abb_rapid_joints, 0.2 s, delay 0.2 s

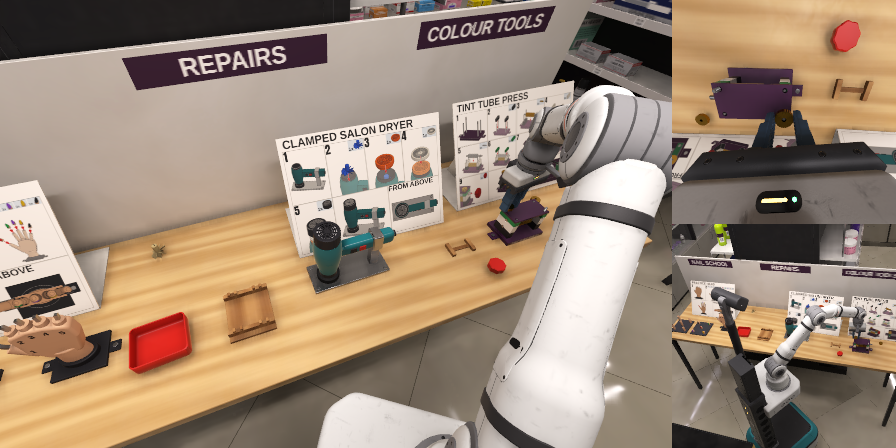R joints 11 43 77 0 60 -51, 688 -119 96, 0 -1 -100, -66 75 0, 26. Torso joints 479. Base. Camera 1 170 669, 65 17 -74, 25 -97 0
MoveAbsJ [10.6,43.2,77.2,-0.4,59.7,-51.4], vmax, fine, tool0;
g_MoveTo 25.7;
Set_torso [478.6];
Set_base [0.0,0.0,0.0];

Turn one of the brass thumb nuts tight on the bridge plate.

MoveAbsJ [10.5,43.1,77.4,-0.8,59.4,-2.7], vmax, fine, tool0;
g_MoveTo 15.6;
Set_base [0.2,0.0,0.0];
